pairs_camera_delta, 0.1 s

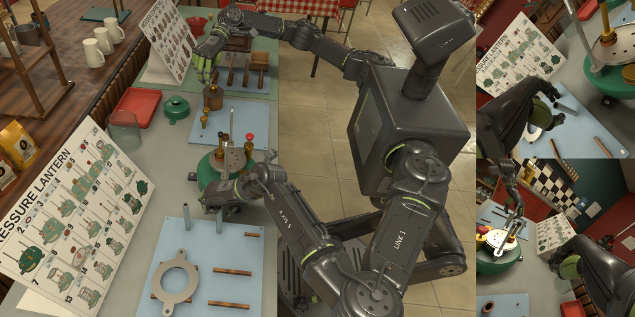R -101 -248 1028, -23 88 41, -41 29 -86, 0, tips 15 43 124, 24 51 125, 6 50 125, -10 41 60, -21 40 55. L -49 134 849, -10 69 72, 93 32 -19, 32, tips 15 -23 124, 23 -70 125, 6 -70 125, -10 -40 66, -22 -39 60. Base. Camera 808, 5 -71 -71

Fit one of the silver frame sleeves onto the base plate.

R: position x=+0 y=+0 z=+0 grip=+1 thumb thumb_x=+0 thumb_y=+3 thumb_z=-1 index index_x=+0 index_y=-2 index_z=+0 middle middle_x=+1 middle_y=-2 middle_z=+0 ring ring_x=+0 ring_y=+0 ring_z=+0 little little_x=+0 little_y=+1 little_z=+0 | L: position x=-1 y=+14 z=+14 grip=+1 thumb thumb_x=+0 thumb_y=+0 thumb_z=+0 index index_x=+0 index_y=+0 index_z=+0 middle middle_x=+0 middle_y=+0 middle_z=+0 ring ring_x=+0 ring_y=+0 ring_z=-1 little little_x=+1 little_y=+0 little_z=-1 | base forward=+0 left=+0 turn_left=+0.0
